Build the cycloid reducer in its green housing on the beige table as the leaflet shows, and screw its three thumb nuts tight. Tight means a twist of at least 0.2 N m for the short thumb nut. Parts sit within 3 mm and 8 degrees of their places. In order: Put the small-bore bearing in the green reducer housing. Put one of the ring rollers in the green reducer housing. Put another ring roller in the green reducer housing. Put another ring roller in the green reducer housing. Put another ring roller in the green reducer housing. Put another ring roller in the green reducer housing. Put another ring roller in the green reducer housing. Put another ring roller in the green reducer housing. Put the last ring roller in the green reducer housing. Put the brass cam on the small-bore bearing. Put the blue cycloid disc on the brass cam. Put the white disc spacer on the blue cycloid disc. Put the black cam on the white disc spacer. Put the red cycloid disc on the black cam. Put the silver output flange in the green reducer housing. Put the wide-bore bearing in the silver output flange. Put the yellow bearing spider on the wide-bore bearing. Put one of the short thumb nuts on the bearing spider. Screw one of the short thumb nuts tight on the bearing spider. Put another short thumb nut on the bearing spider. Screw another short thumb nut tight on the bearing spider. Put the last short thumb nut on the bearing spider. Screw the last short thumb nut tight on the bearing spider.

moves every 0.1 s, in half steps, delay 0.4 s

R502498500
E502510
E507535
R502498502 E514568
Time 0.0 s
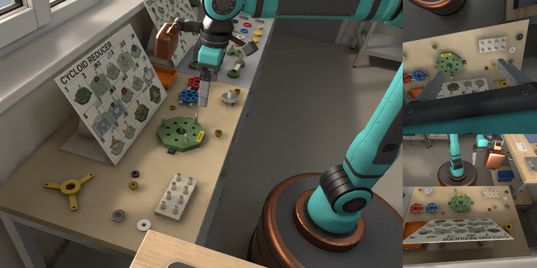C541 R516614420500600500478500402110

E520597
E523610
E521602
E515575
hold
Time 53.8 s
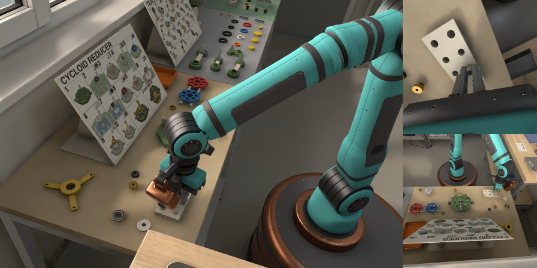C541 R505680387500600500584500446011

R513458625
R513462636
R515468642
R514474645
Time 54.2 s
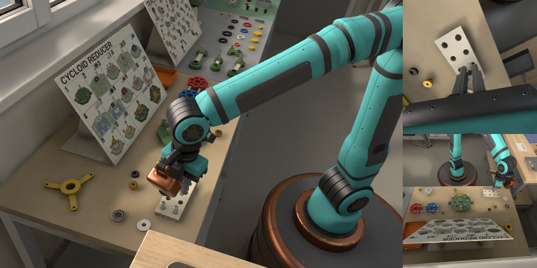C541 R505673390500600500584500446011

R515480647
R516484648
R516490648
R515498650
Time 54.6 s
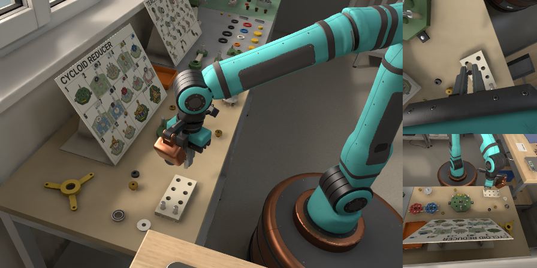C541 R507666411500600499584499446011

R515510647
R515522642
R513538625
R511552602
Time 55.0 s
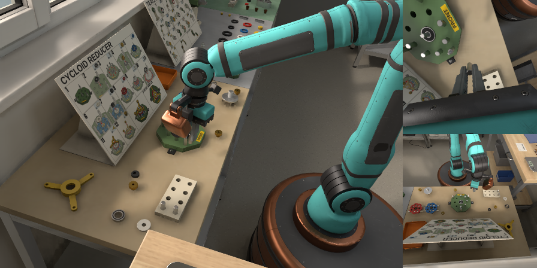C541 R509663435500600499584499446011

R508556568
R504552540
R504534517
hold
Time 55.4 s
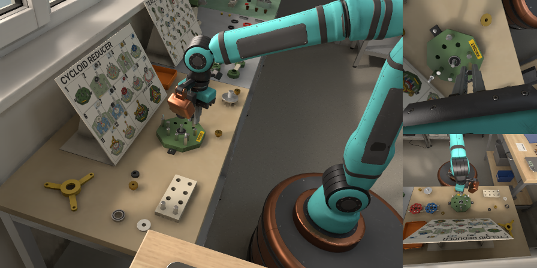C541 R511666458500600499584499446011

hold
hold
hold
hold
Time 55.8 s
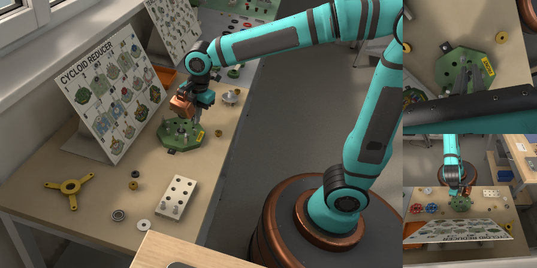C541 R512675467500600500584499446011

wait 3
R501500497
hold
R499502498
hold
R500502500
R502504499
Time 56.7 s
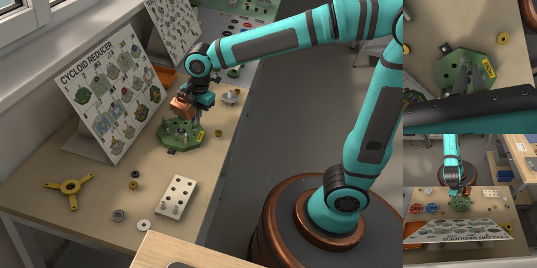C541 R512676467500600500584500446011

R502508499
R502510499
R502510499
R502512499
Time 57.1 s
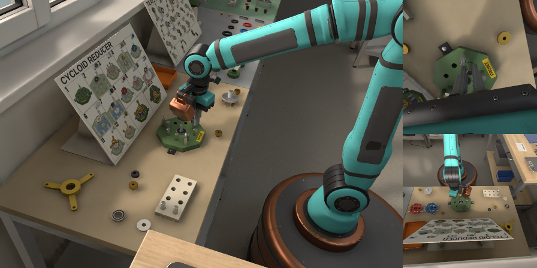C541 R511676467500600500584500446011

R502508499
hold
hold
hold
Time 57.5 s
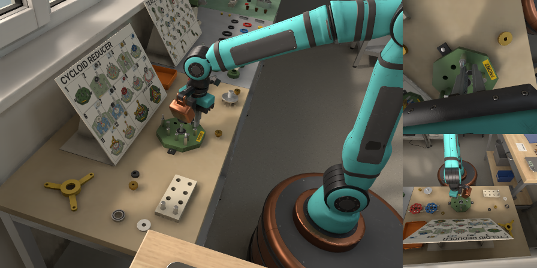C541 R512678466501600500584499446011

R502498499501500502512
hold
hold
hold
R502496499
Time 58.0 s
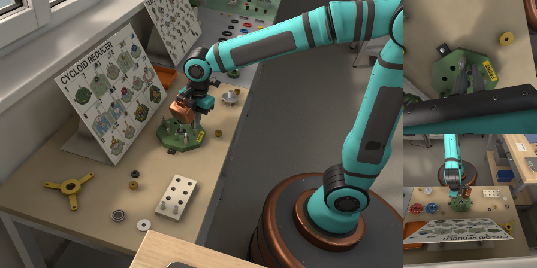C541 R512679466500600500584500446011

R499476491
R496454479500504500500
R489438450500510500500
R484434420500516500500
R479444392500526500500
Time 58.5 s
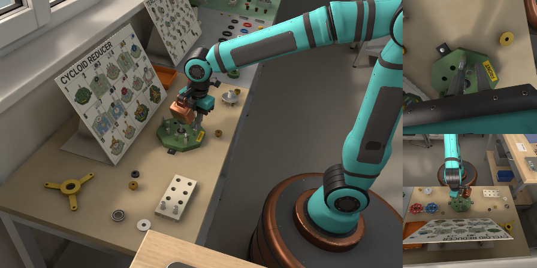C541 R512679466500600500584500446023

R476456375500534500500
R474470369498540501500
R474482368497544500500
R475490373497548500500
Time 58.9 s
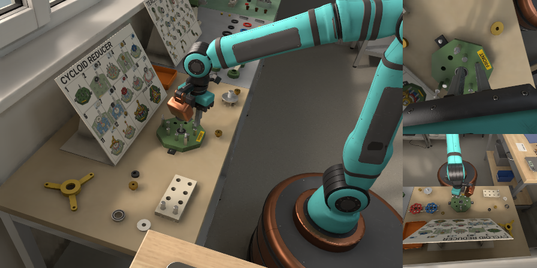C541 R510671460500600501582500443023

R474494376497548500500
R475500376499550502500
R475504377499548502500
R475508374500548500500
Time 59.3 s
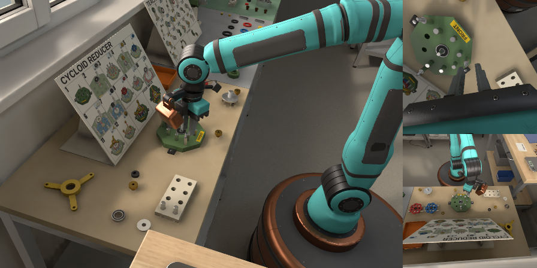C541 R506666440500600501569501427023

R473510371498546499500
R474516366498544499500
R474520367497538501500
R476522376499530502500
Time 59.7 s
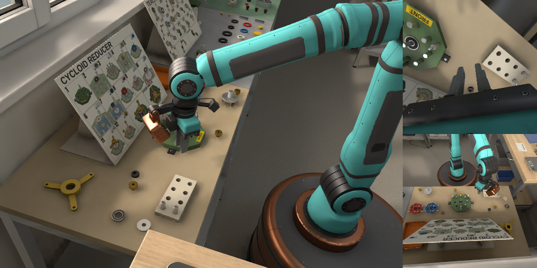C541 R502665422500600501550500413023

R479524390500522502500
R482524415
R488526439498508500500
R495518465
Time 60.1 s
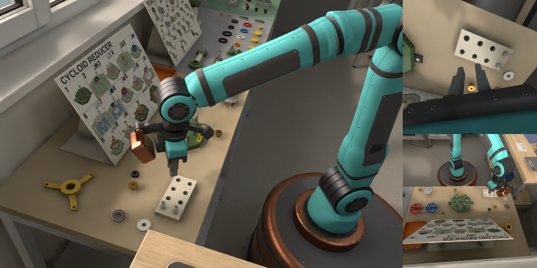C541 R497667401500600501526500403023

hold
R501500496
hold
hold
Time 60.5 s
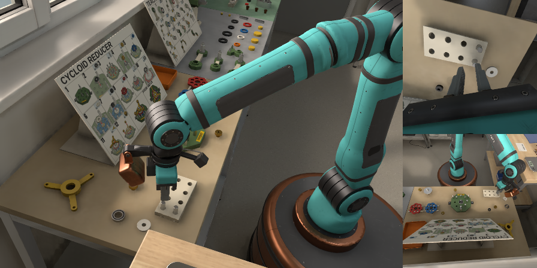C541 R494672383500600501514501401023

hold
hold
R502496502
hold
hold
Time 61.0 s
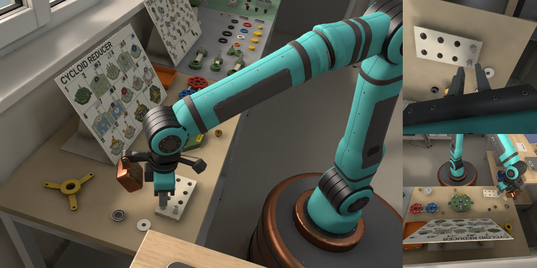C541 R493674381500600500513500401023

R504514502
R504530502
R504540502
R502536502
R504522501
R502510500
hold
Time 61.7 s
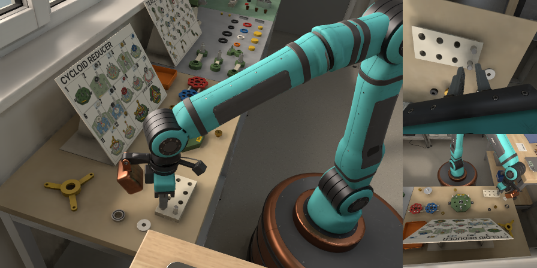C541 R493676381500600500513500401023

R502498502500500500477
hold
hold
hold
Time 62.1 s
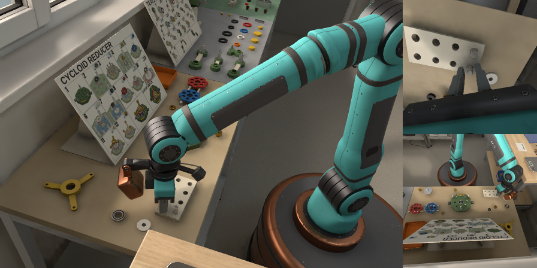C541 R493680381500600500513500401023

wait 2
R502476500
R502456502
R504442517
R506444535
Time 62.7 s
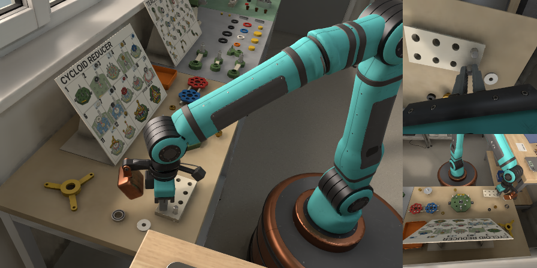C541 R493681381500600500513500401010

R511452570500506500500
R513456601500514500500
R517462625500524500500
R520464639500532500500
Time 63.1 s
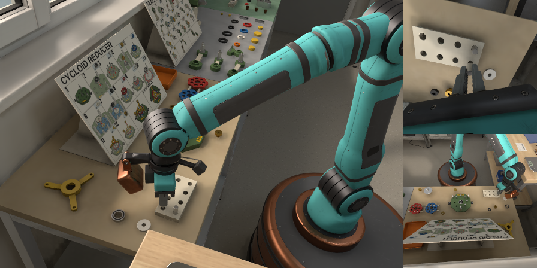C541 R494675382500600500513500401010

R520470644502540500500
R519474644502546500500
R519478643502548500500
R518482641502550500500
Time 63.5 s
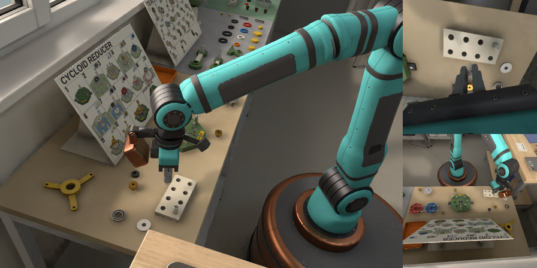C541 R495668398500600499505499400010

R520486639502550500500
R519492639502552500500
R518496643503550501500
R519502645503548501500
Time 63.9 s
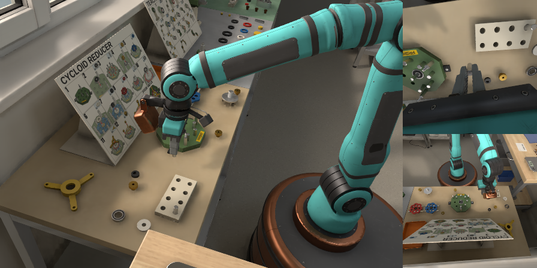C541 R498664421500600499480499402010

R520510646503544501500
R519522641502540499500
R516538626502530499500
R515552604502522499500
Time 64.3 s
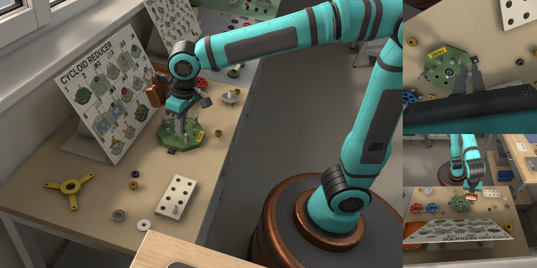C541 R501663443500600499453499412010

R511556571
R507550542501506502500
R503534519
hold
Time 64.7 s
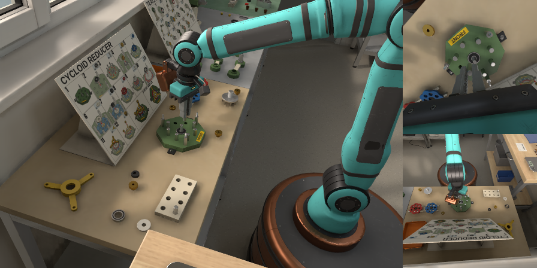C541 R504667465500600499436499423010

R501504501
hold
hold
hold
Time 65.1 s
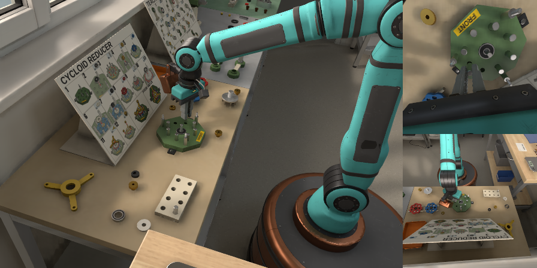C541 R505675472500600500433500426010

hold
R501498499
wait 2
R501498499
R501500499
R501502499
R501506499
R501508499
R501510499
R501512499
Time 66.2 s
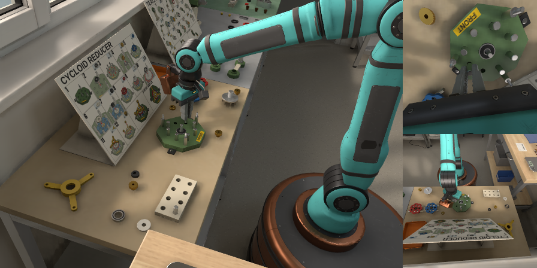C541 R505676472500600500433500426010

R501514499
R501514499500500500500
hold
hold
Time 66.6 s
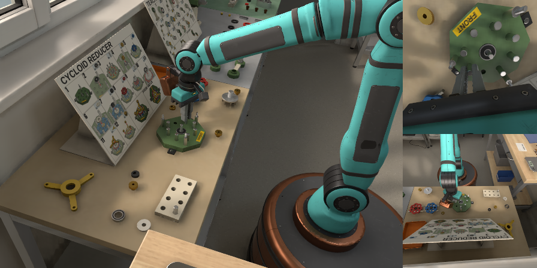C541 R505677472500600500433500426010

hold
hold
R501498499500500500512
hold
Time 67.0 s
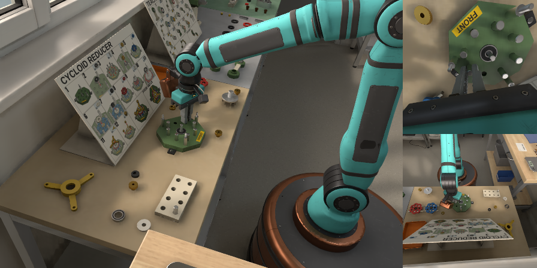C541 R505679472500600500433500426010

hold
hold
R500486494
R501464486
R500444462
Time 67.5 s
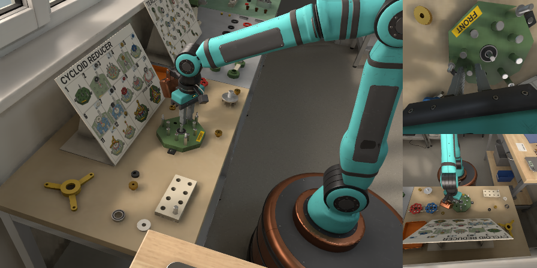C541 R505679472500600500433500426022

R499434428
R498438397
R498450375
R498466364
R498476358
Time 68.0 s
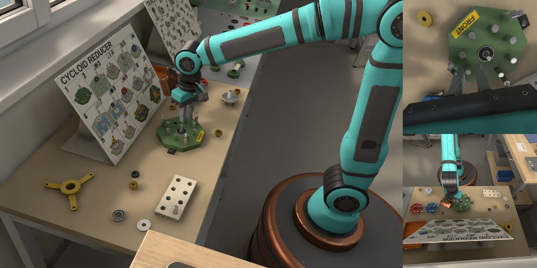C541 R505675470500600500433500426022

R497486354
R497492354
R497498354
R498504356
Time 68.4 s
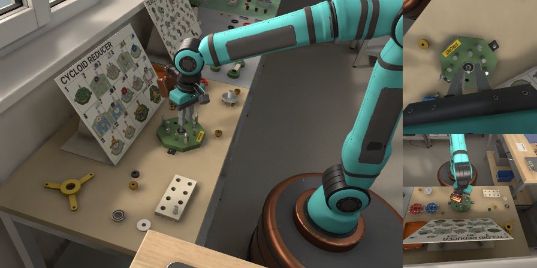C541 R504667452500600501433500426022

R497508354
R496510355
R497514357
R497516357
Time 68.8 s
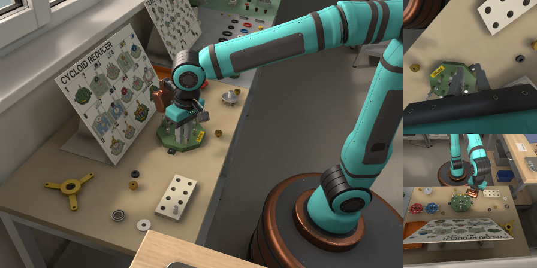C541 R503665429500600501433501426022

R498522364
R498524372
R498526394
R500526419
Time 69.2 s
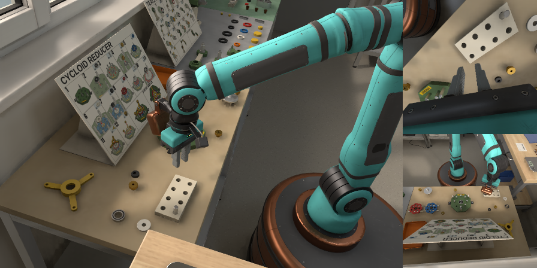C541 R502667406500600501433501426022

R500522449
R500512473
R502504490
hold
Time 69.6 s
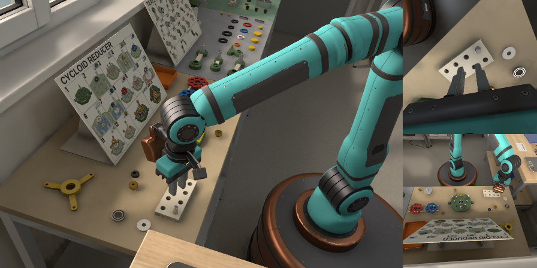C541 R502670385500600501433501426022

hold
hold
hold
hold
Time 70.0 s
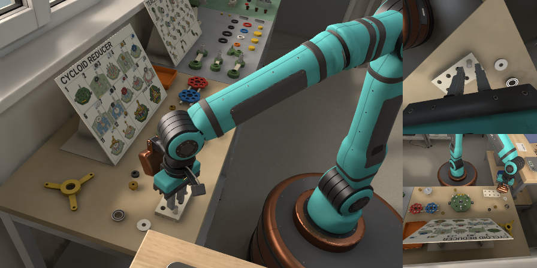C541 R501673378500600500433500426022

R501498501
hold
R503498503
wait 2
R501496501
hold
R501500501
R503514500
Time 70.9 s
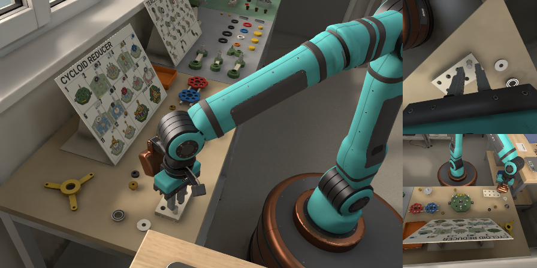C541 R502674378500600500433500426022

R503530500
R503536500
R503534500
R504522502
R504510502
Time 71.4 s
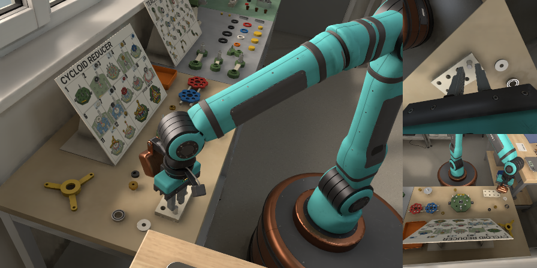C541 R502675378500600500433500426022

hold
R501496501500500500477
hold
hold
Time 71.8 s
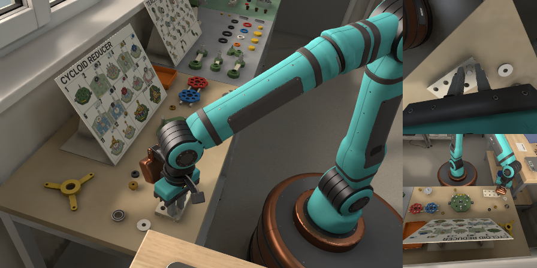C541 R502680378500600500433500426022

hold
hold
hold
R501476501
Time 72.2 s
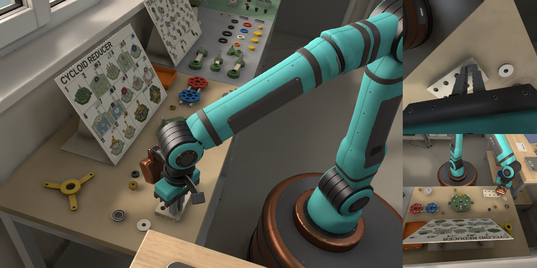C541 R502680378500600500433500426010

R501456504
R501444518
R500446538500504500500
R496452576500514500500
R493454612500526500500
R492458643500544500500
R491462659500560500500
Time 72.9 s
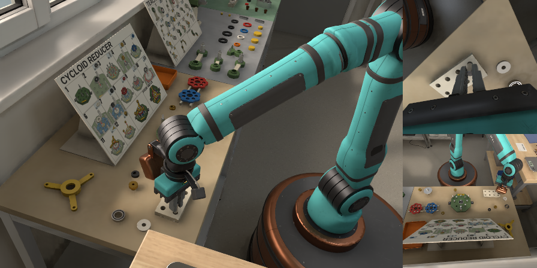C541 R502676379500600500433500426010

R489468668502578501500
R491472673502590501500
R491478674503598499500
R491484676503600499500
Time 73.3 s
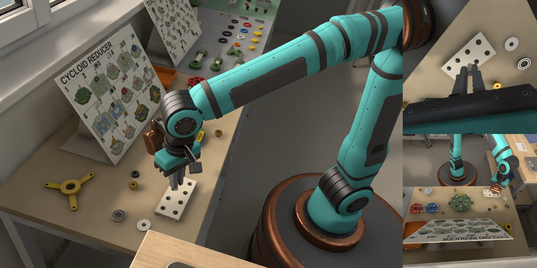C541 R501668394500600500424500435010

R490492677502598499500
R491500676502594500500
R491512672502586500500
R490524666502574500500
